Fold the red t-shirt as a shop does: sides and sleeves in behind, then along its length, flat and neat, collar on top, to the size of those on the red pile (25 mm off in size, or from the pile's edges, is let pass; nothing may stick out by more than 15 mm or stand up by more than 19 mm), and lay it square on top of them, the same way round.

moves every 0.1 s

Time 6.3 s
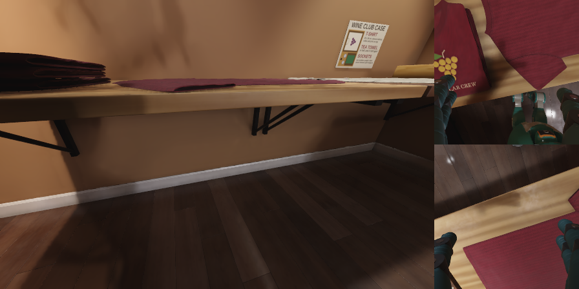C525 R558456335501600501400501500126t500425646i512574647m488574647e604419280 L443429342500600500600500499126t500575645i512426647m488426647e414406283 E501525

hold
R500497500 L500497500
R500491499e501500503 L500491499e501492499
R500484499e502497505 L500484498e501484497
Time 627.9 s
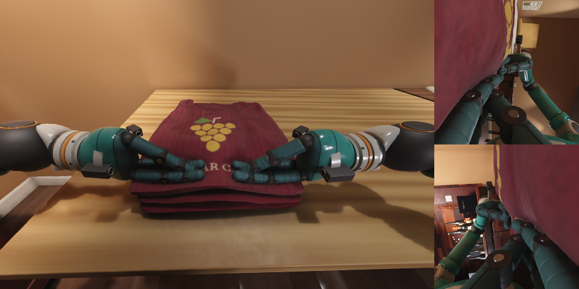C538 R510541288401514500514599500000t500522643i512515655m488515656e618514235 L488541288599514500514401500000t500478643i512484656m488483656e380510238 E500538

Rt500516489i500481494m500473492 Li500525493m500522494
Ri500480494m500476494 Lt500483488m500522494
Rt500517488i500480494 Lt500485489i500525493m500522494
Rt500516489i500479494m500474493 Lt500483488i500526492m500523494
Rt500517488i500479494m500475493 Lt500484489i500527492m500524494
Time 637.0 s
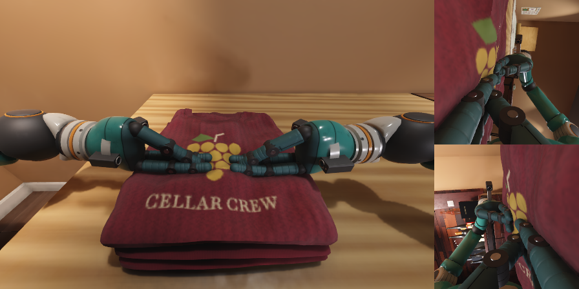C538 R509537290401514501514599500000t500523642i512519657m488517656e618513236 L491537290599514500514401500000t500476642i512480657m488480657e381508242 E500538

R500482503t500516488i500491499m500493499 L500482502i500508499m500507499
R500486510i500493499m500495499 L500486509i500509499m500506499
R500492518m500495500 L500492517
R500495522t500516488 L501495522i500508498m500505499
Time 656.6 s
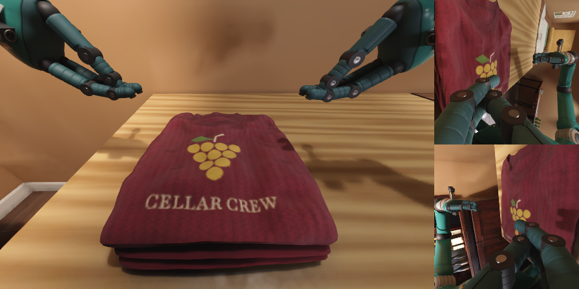C538 R536513304412547501547588500000t500527640i512518654m488517652e630478243 L465512305588547500547412499000t500473640i512483654m488483653e370472246 E500538

Rt500505496 Lt500493495m500504500
Rt500506495i500497498 Lt500494495i500504498
Ri500497499 Lt500496497i500505497m500506499
Rm500497499 Lt500506504i500498499m500499501
Ri500497501 Lt500534514i500479500m500477501
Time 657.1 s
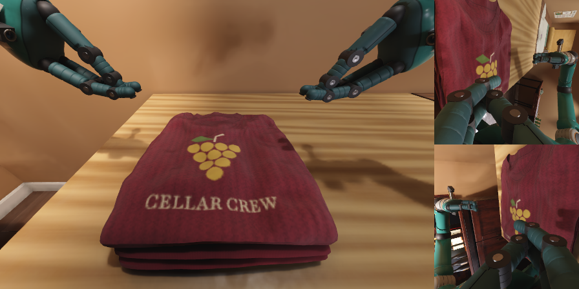C538 R536513304412547501547588500000t500527640i512518653m488517653e630478243 L465512305588547500547412499000t500474641i512484652m488483654e370472246 E500538

Lt500565516i500462499m500459499
Rt500507495i500497501m500497499 Lt500596508i500446495m500444494
Rt500506495 Li500445491m500454493
Li500467492m500472492
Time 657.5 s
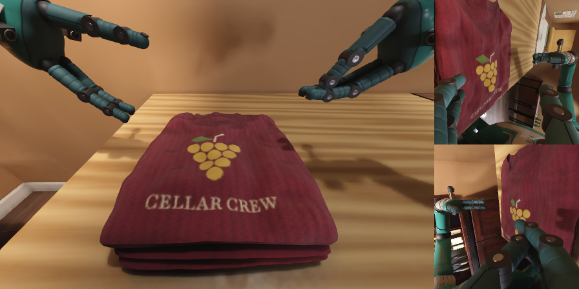C538 R536513304412547501547588500000t500527640i512518655m488516653e630478243 L465512305588547500547412499112t500561652i512432648m488432650e370472246 E500538

Ri500497499 Lt500521492i500485495m500489495
Rm500497500 Lt500511495
Rt500504497i500493497m500495499 Li500499500m500499499
Rt500494504i500499499m500501501 Lt500503498i500501500
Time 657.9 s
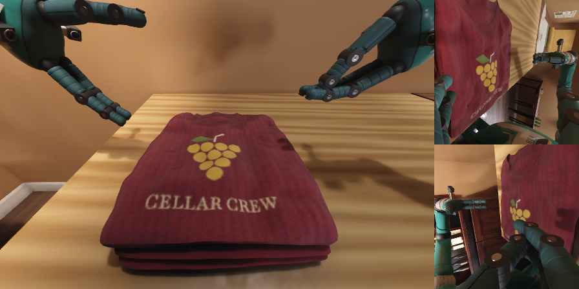C538 R536513304412547501547588500000t500526640i512517654m488516653e630478243 L465512305588547500547412499126t500576646i512423645m488425647e370472246 E500538

Rt500466514i500521500m500521502 Lt500501500i500501501
Rt500436516i500542498m500543500 Lm500501500
Rt500405507i500557493m500558494 Li500501501
Rt500416502i500546494m500548494
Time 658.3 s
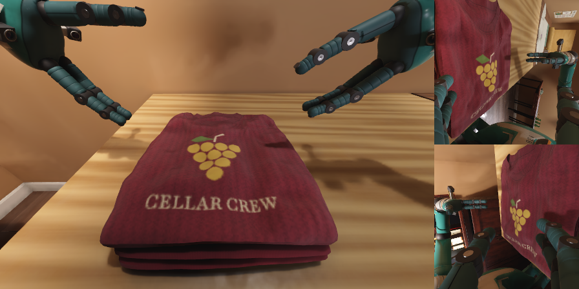C538 R536513304412547501547588500082t500459656i512558652m488558653e630478243 L465512305588547500547412499126t500576646i512425646m488426647e370472246 E500538

Ri500529492m500528491 Lt500499500
Rt500477492i500512495
Rt500490495m500505497 Lt500499499i500501500
Ri500501499
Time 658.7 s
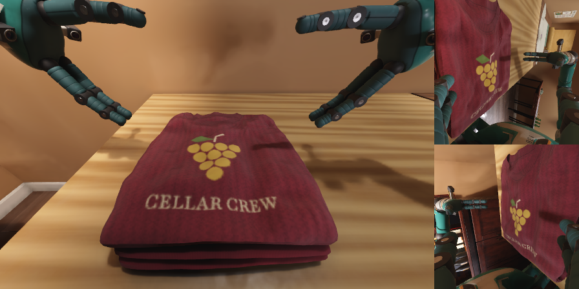C538 R536513304412547501547588500126t500425647i512575646m488575646e630478243 L465512305588547500547412499126t500575646i512426646m488426647e370472246 E500538

R500499502500500498500t500498499 L500500502500500502500
R501499504500500494500 L500499504500500506500
R501498507500500491500m500499500 L500498506500500509500
R500497508499500489500 L500498508500500511500
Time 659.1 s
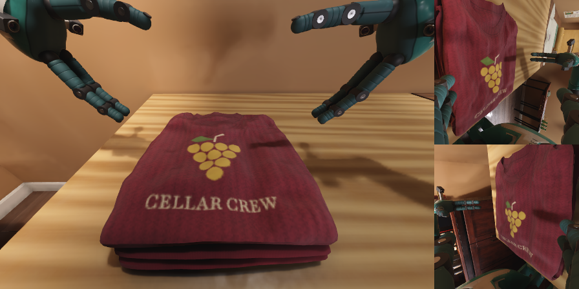C538 R536512307417555501555583500126t500424646i512575646m488575646e629475245 L465512307583555500555417500126t500575645i512426646m488426647e371469248 E500538

R499497509499500488500i500499501 L501498510500500513500e509482514
R500497510500500486500 L501497510500500514500e511480516
R500497511500500485500t500501499 L501497510500500515500
R500497511500500485500 L500498510500500515500
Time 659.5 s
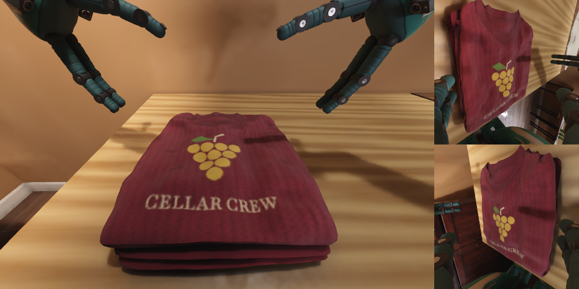C538 R536512311430572500572570500126t500425646i512575647m488574646e626469252 L465512311570572499572430500126t500575645i512426646m488426647e376462254 E500538

R500496511500500485500 L500497511500500515500
R499497510500500485500 L500497511500500515500
R499497510500500485500 L501497511500500515500
R500497510499500485500 L501497511501500515500
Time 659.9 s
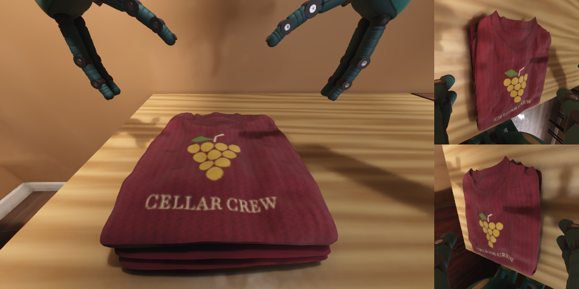C538 R537511316448586500586552500126t500425645i512574647m488574646e619463260 L464511316552586499586448500126t500575645i512426646m488426647e382456262 E500538

R500497511500500485500 L501497510501500515500
R499498511500500486500e481485517 L501498510500500515500
R499498510500500486500e480486517 L501498510500500515500
R500497510500500485500 L501498511500500515500
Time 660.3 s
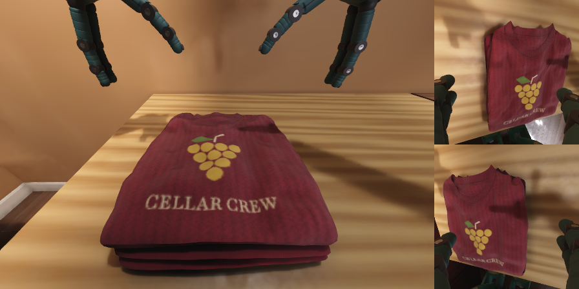C538 R537510320468595500595532499126t500425645i512574647m488574646e611457267 L464510321531595500595469500126t500575645i512426646m488426647e391451269 E500538

R499498510500500485500 L501498511500500515500
R499497511500500485500 L501497511501500515500
R499498510500500486500 L501498509501500514500
R499498509500500487500 L501499508500500512500
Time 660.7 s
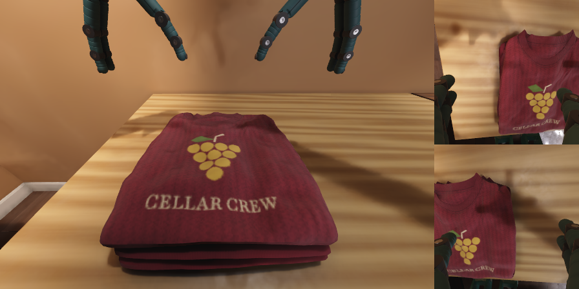C538 R538509325490599500599510499126t500425645i512574647m488574646e601453274 L464509325510599500599490499126t500575645i512426646m488426647e402447275 E500538

R500499507500500490500 L501499507500500510500
R500499505500500492500 L500499506500500509500
R500500503500500495500
L500500501
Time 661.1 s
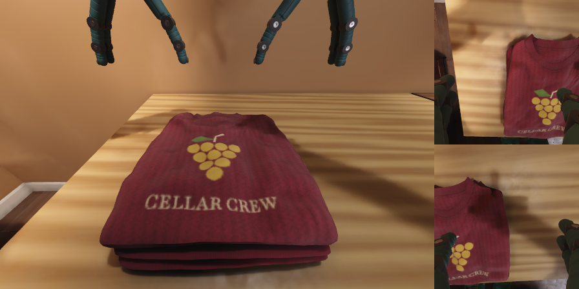C538 R538509327500600500600500499126t500425645i512574647m488574646e595451277 L464508327500600500600500500126t500575645i512426646m488426647e408445278 E500538

R500500500
L500500500
hold
R501500499500503500500 L500500499500497501500
R502500498500507500500 L498500498500493501500
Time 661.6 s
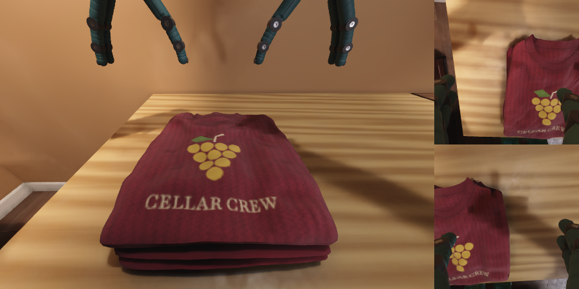C538 R538509327500600500600500498126t500425645i512574647m488574646e595451277 L464509327500600500600500501126t500575645i512426646m488426647e408445278 E500538

R503501496500511500500 L497501497500490500500
R504501495500513500500 L496501496500487500500
R504501495500515500500 L495501495500484500500
R504501494499517500500 L495501495500482500500
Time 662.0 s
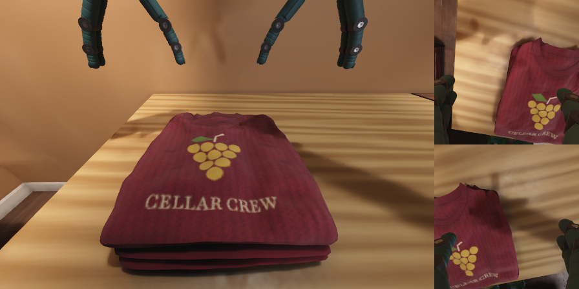C538 R539509325500600501598500479126t500425645i512574647m488574646e597451276 L462509325500600500598500520126t500575645i512426646m488426647e406444277 E500538

R505502494499518500500 L495501495500482500500
R505502494500519500500 L495502494500482500500e494495495
R505502494500519500500 L495502494500482500500e494494495
R505501494500518500500 L495501494500482500500
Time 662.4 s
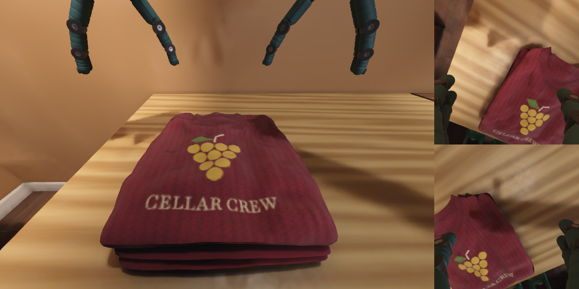C538 R541510322500600500588500452126t500425645i512574647m488574646e600451274 L460510323500600500588500547126t500575645i512426646m488426647e404443275 E500538

R505502494500518500500 L495503494500482500500
R505502494500518500500 L495502494500482500500
R505503494500518500500 L494502493500482500500
R505503495500518500500 L494503493500482500500
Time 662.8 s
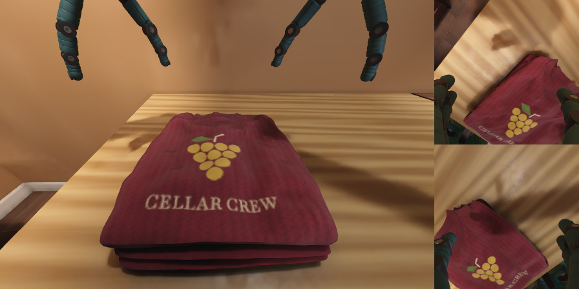C538 R544511320500600500571501430126t500425645i512574647m488574646e603451273 L457511320500600500572500569126t500575645i512426646m488426647e401442273 E500538

R505503495500518500500 L495503494500482500500
R505503494499518500500e505496496 L495503494499482500500
R506503495499518500500 L495503493499482500500
R506503495500518499500 L495503493500482500500
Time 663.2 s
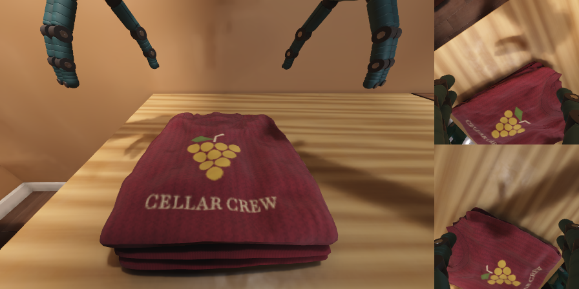C538 R546512317500600500549500413126t500425645i512574647m488574646e605449271 L455512317500600500551500586126t500575645i512426646m488426647e398441272 E500538

R505503495500518499500 L494503493500482500500
R505503495500518500500 L494503493500482500500
R505503495500518500500 L495504493500482500500
R506503495500518500500 L495504493500482500500e495496495
